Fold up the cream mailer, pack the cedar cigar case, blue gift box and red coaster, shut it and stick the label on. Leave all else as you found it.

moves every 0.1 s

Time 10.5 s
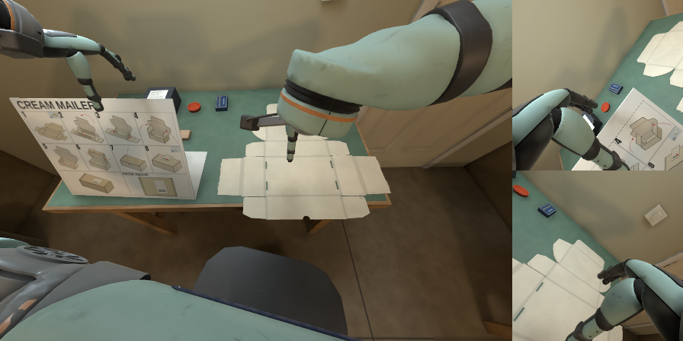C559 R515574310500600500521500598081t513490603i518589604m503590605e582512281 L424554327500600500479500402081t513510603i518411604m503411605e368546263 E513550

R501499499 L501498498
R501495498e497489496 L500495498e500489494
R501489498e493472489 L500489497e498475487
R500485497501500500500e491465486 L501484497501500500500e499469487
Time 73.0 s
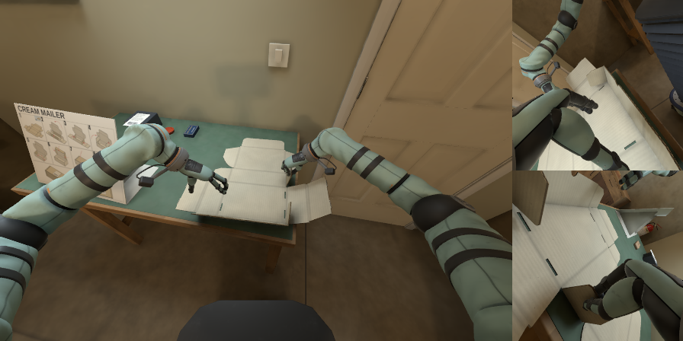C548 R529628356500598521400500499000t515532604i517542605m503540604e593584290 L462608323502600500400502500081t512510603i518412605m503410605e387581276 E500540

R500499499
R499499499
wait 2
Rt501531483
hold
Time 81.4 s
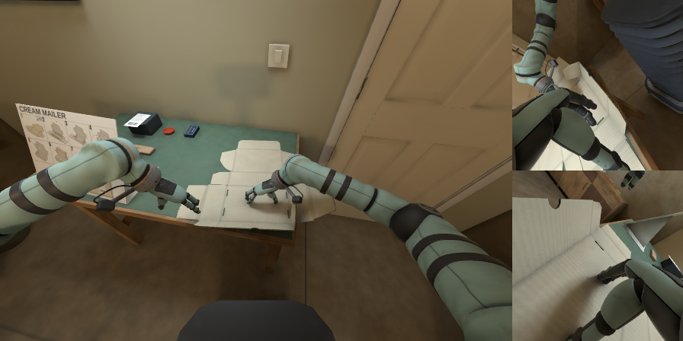C548 R503639332497600501400497504081t513489602i518588605m504590605e585592290 L445609308486599507401486502068t513511603i515411604m504449593e374574263 E500540

Rt502507502 Lm502524466
Rm499501502 Li499500500
Lm501502493
Rt502506501 Lm500500495
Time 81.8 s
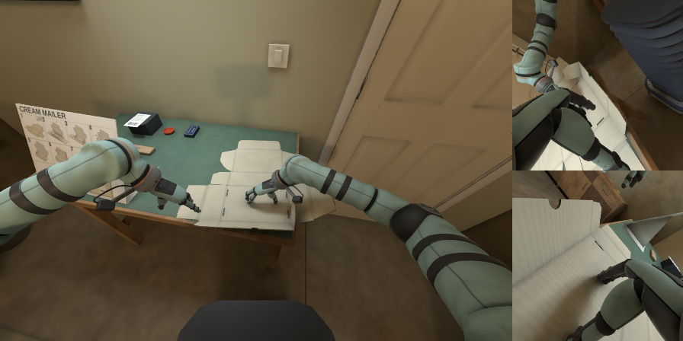C548 R503639332497600501400497503081t513490603i518588605m504590605e585592290 L445609308486599507401486502061t513511603i513411604m505464565e374574263 E500540

Rt502505501
Rm499500501
Rt502504501
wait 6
Rm499500500
hold
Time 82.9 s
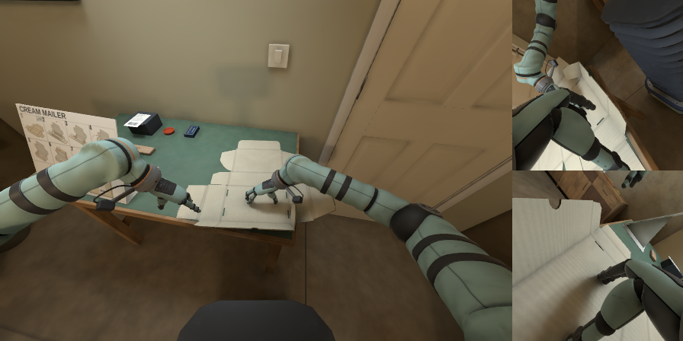C548 R503639332497600501400497503081t513490603i518588605m503590605e585592290 L445609308486599507401486502061t513511603i513411604m505463562e374574263 E500540

hold
hold
hold
hold
Rm499499502
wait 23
Rm499498502
hold
hold
hold
hold
hold
Rt503504500
Rm499498501
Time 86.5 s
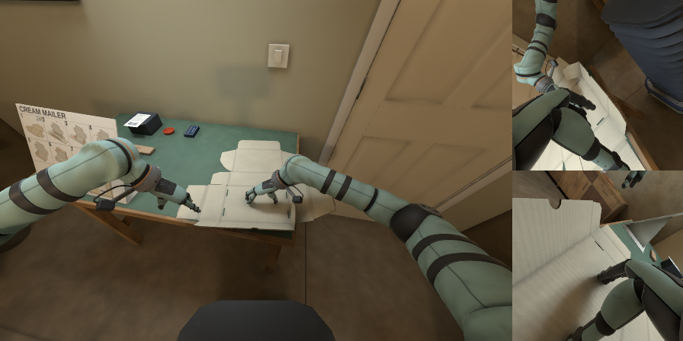C548 R503639332497600501400496503081t513490602i518588605m503590605e585592290 L445609308486599507401486502061t513511603i513411604m505463562e374574263 E500540

hold
Rm499498501
hold
hold
Rt502504501
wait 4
L495506489504500500500
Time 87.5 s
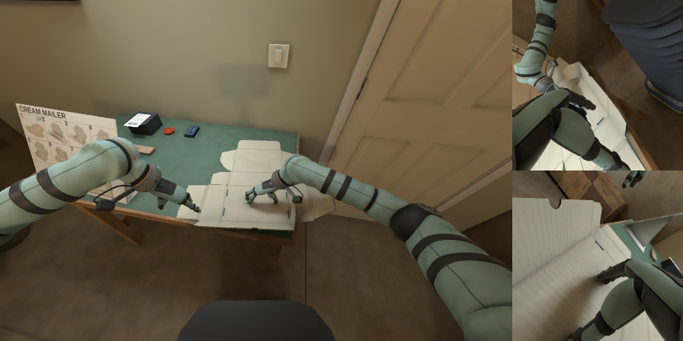C548 R503639332497600501400497503081t513490602i518588605m504590605e585592290 L445610308486599508401486502061t513511603i513411604m505463562e374574263 E500540

L491515478509500499500e487510466
L490524474513500499500e487517455
L492530477516501499500
Rm499497502 L497533488518501499500
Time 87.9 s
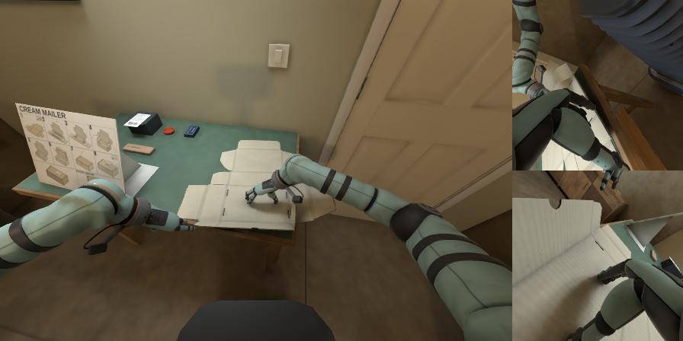C548 R503639332497600501400497503081t513490602i518588605m503590605e585592290 L442621299488595529401487499061t513511603i513411604m505463562e369580245 E500540

L500535499518500499500
L502531508515500500500
L502525514510500501500
L501517519505500500500
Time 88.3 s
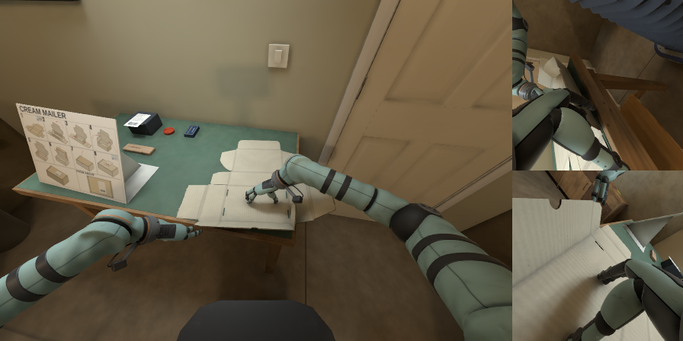C548 R503639333497600501400497503081t513490602i518588605m503590605e585592290 L442633302488588546401488497061t513511603i513411604m505463562e373594233 E500540

L499508522e509512511
L500498525496500500500e506503526
L501493529490499501500e505494540
R500510500m502497501 L506492531486499502500
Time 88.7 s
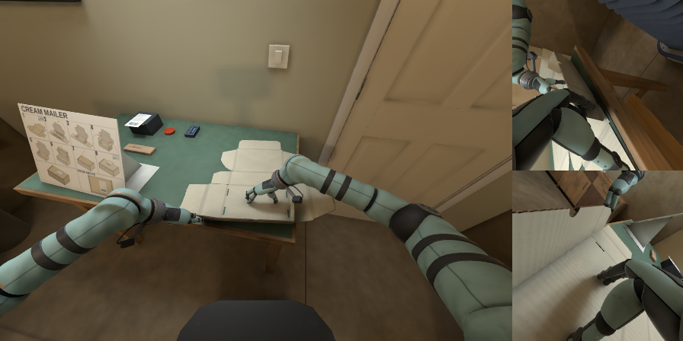C548 R503639333497600501400497503081t513490602i518588605m501589605e585593291 L442632314489591540401489498061t513511603i514411604m505465560e376595244 E500540

Rm502498501 L512491530485499502500m500499502
R501511500m502498501 L518489525485500502500
L522487519485500501500
R501510498 L525489513485499501500i499498499
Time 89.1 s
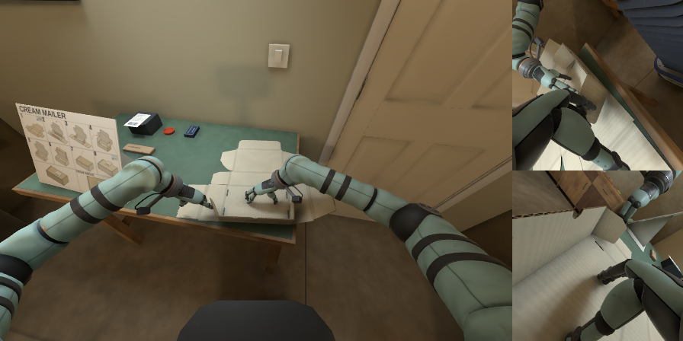C548 R503639333497600501400497504081t514490602i518588605m503589605e585592290 L451628322487598517401487501060t513511603i514413604m505464562e382590264 E500540

R501509498m501498502 L528493509486499501500
Rt500504501 L529497503489500500500i499497499
L528500496492500500500i499497499
Rm501499502 L526503490495500500500
